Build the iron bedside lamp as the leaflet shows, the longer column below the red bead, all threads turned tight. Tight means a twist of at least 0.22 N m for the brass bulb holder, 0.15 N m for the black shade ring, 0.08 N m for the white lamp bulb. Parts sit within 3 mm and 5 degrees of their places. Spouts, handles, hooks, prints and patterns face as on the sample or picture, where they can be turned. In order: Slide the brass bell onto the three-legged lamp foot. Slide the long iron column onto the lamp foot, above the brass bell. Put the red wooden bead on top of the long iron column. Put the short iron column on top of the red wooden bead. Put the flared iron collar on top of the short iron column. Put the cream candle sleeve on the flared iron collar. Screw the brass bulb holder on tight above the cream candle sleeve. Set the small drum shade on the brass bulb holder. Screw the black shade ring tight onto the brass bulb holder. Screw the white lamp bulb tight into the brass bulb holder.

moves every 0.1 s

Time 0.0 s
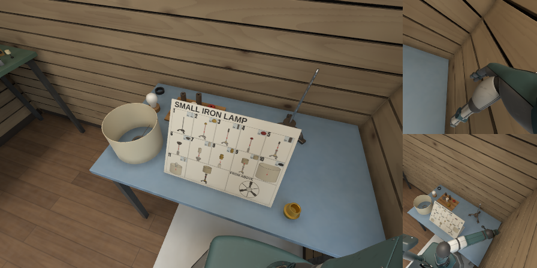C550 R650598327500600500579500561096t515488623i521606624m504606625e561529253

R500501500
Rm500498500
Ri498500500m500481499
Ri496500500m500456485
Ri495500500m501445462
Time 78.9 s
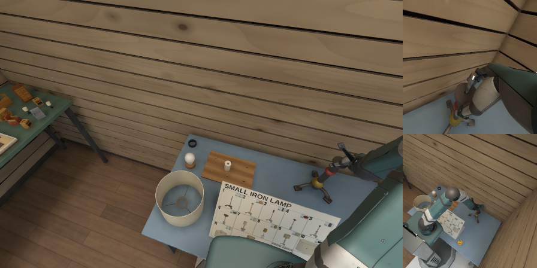C550 R649670354490591541596498528072t515503624i524590626m506590626e594551287

Rt500501500
Rm500500499
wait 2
R501498496t501511500i500490500m500489500
R502494491500501500500
R504486485500502500500t500504500i500491499m500495500
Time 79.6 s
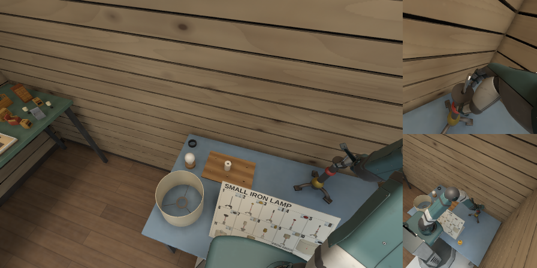C550 R650667351490591541596498527053t515513624i524581626m506580625e593550286

R504478482500503500500t500503500m500497500
R504467484499501499500i500499500
R500459491497498499500t500509499i499497500m500495499
R490459505495493498500t500502500i500498500m500499500
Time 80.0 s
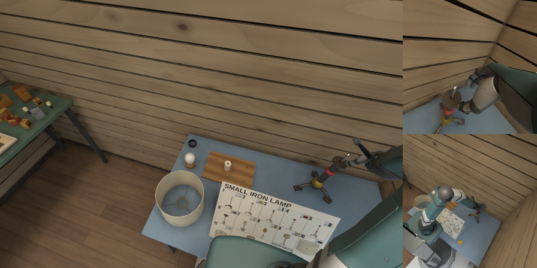C550 R650652346492592538596497527045t515517624i524577625m506577625e587541277

R479467519494488498500i500501500
R468486528494485497500i500502500
R461504532495484497500
R458516532496484498500
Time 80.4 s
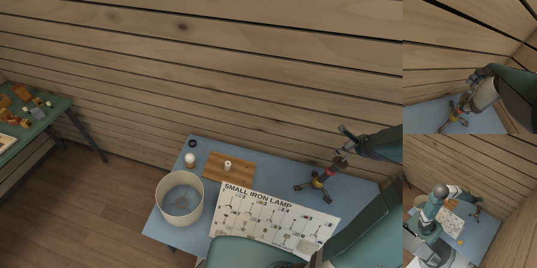C550 R636648357488595528588496548048t515516624i524579625m506578625e579538277

R458522530497485498500
R457525528497486498500
R456526526497486498500
R455526524497486498500
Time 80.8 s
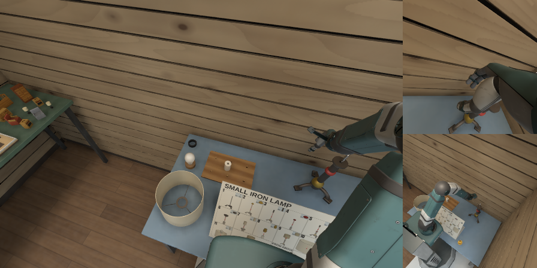C550 R618658368486597521575497566048t515516624i524579625m506578625e578542286

R454526522498486498500
R453525520498486497500
R453525518498485497500
R452526517498485497500
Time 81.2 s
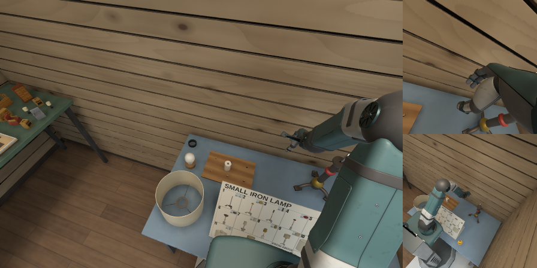C550 R599669376487598514558496581048t515516624i524579625m506578625e574547295

R451526515498486498500
R451526513498486498500
R451525511498486497500
R451525509498485497500
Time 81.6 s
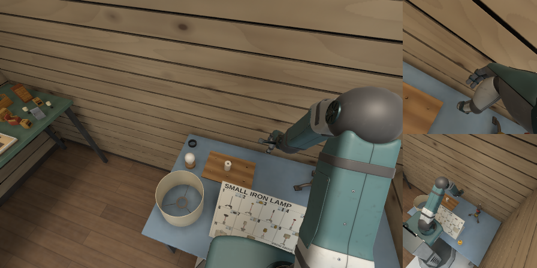C550 R579680381488599508539497592048t515516624i524579625m506578625e568553305

R450526507498485497500
R449526505499485497500
R450526503499486497500
R450527501499486497500
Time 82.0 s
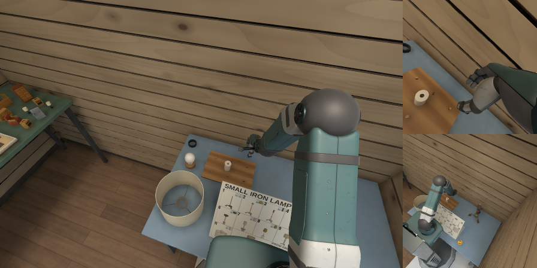C550 R558691382492600503518498598048t515516624i524579625m506578625e559560312

R450528499498486497500
R452530497499486497500
R457532496499486497500
R472534497499490497500
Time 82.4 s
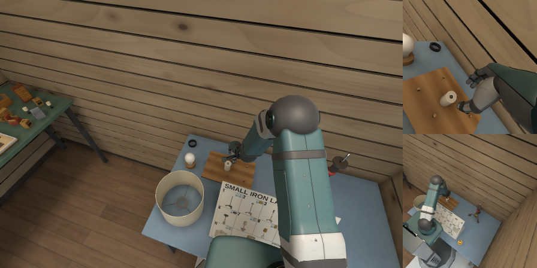C550 R540704381497600500497500600048t515516624i524579625m506578625e549569319

R487534499500495498500
R496526500
R498516500500500500500
R499508499
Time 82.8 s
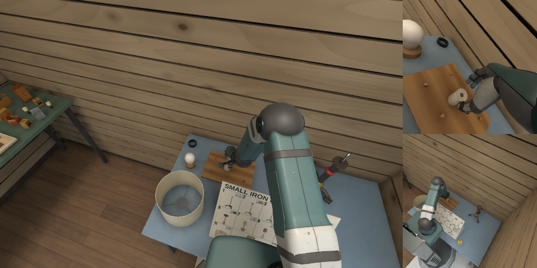C550 R538713381498600500495500600048t515516624i524579625m506578625e547578324

hold
hold
hold
R500504501
R500508501
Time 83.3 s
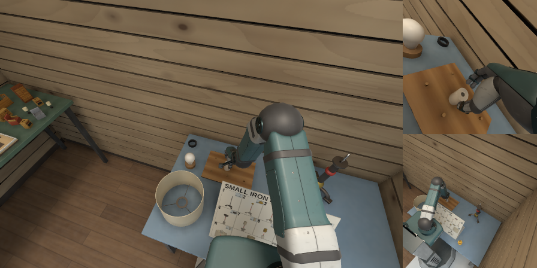C550 R538714381498600500495500600048t515516624i524579625m506578625e547579324

R500514501
R500518501
R500518500
R500516500
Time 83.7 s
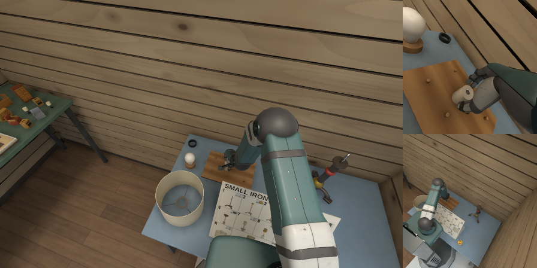C550 R538720381498600500495500600048t515516624i524579625m506578625e546584326

R500512500
R500508500
R500505500
hold
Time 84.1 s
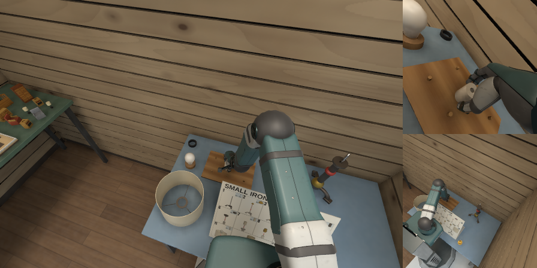C550 R538724381498600500495500600048t515516624i524579625m506578625e546588328

hold
hold
Rt500505500i500495500m500495500
hold
Rt500505500
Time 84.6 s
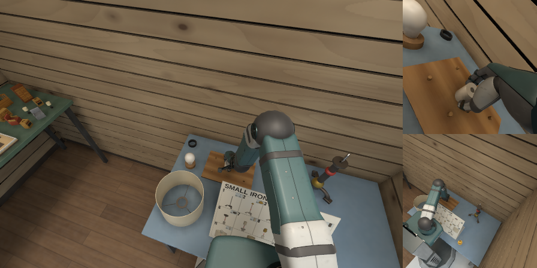C550 R538724381498600500495500600040t515519624i524574625m506574625e546588328

Rt500504500i500496500m500496500
Rt500504500i500496500m500496500
Rt500504500i500496500m500496500
Rt500504500i500496500m500496500
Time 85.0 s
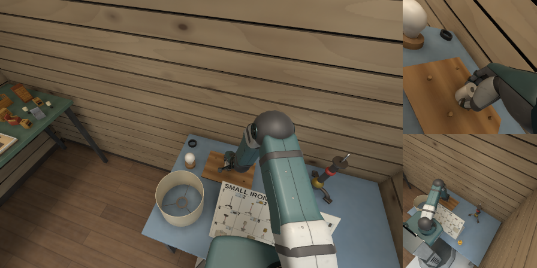C550 R538724381498600500495500600032t515523625i524570625m506570625e546588328

Rt500505500i500496500m500496500
Rt500501500i500501500m501500500
Rt500506498i500499499m500499499
Rt500511497i499496499m500496498
Rt501513497i499493499m500494498
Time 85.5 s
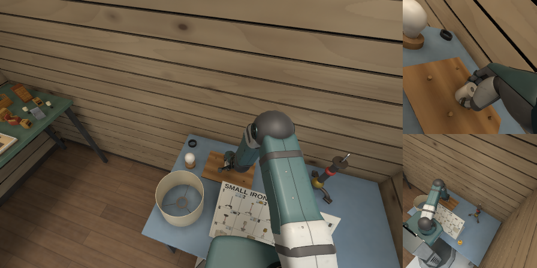C550 R538724381498600500495500600029t515526624i524570625m506569625e546588328

R500498500
R500493500m500493498
R505486501500501500500
R514479502500503500500
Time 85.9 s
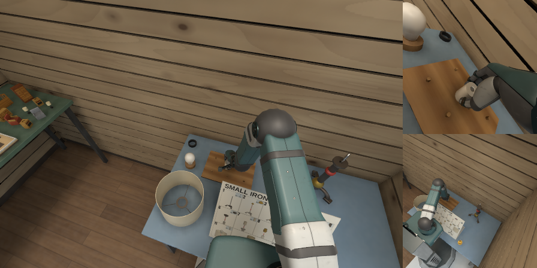C550 R538722381498600500495500600028t515526624i524569625m506568625e547585327

R526474503500505500500
R537471505500508500500
R543470505500509500500
R545469503500509500500
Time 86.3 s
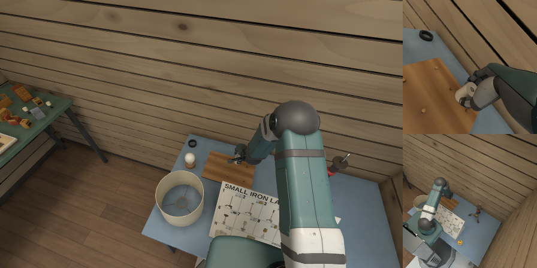C550 R552708383498600500506500600028t515526624i524569625m506568625e555574322

R545469501500509500500
R546469500500509500500
R547470498499509500500
R547470497499509500500
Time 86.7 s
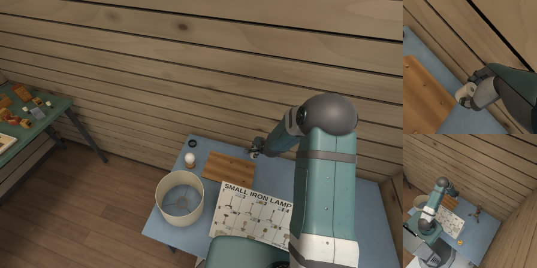C550 R569696383498600501518500598028t515526624i524569625m506568625e564564315

R546470495500509500500
R546470494500509500500
R546470492500509500500
R546470491500509500500
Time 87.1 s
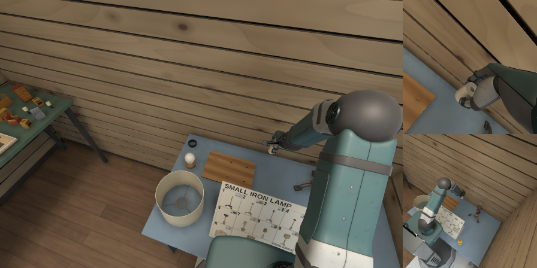C550 R591681381498600501533500594028t515526624i524569625m506568625e572555306

R545470489500509500500
R545469487500509500500
R544470485500509500500
R544470484500509500500
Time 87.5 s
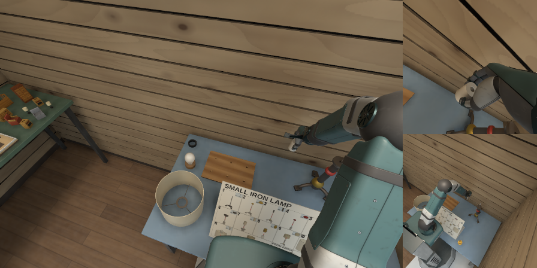C550 R609667376498600501546500589028t516526624i524569625m506568625e576548296

R544470483500509500500
R543470481500509500500
R542470480500509500500
R542470478500509500500
